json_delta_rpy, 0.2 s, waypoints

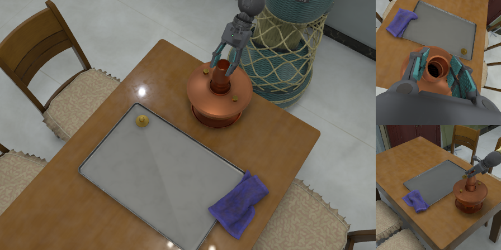R 715 -277 1106, 60 -23 -77, -35 -94 0, 51. Camera 1433 -250 2181, -40 -8 -91, -21 98 0

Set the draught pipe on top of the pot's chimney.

{"arm": {"position": {"x": -0.1, "y": 0.4, "z": -4.3}, "grip": 0.37}}
